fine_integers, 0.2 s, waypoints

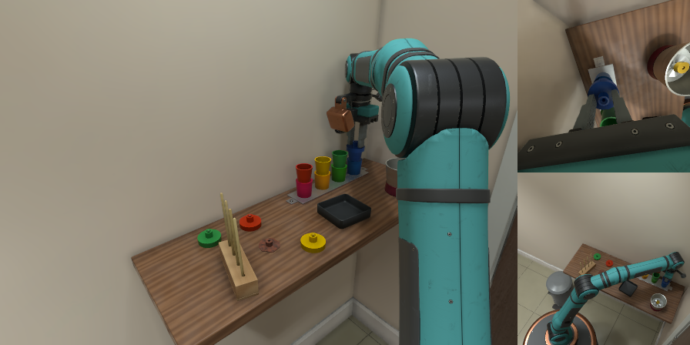R 596 -614 113, 0 1 -100, -100 9 0, 29. Base. Camera 93 217 458, 69 -58 -42, -66 -75 -6
59602,-61377,11261,-21208,23148,81,2877,0,0,0

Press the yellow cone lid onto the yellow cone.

59612,-61369,12083,-21209,23149,75,2877,20,-12,1
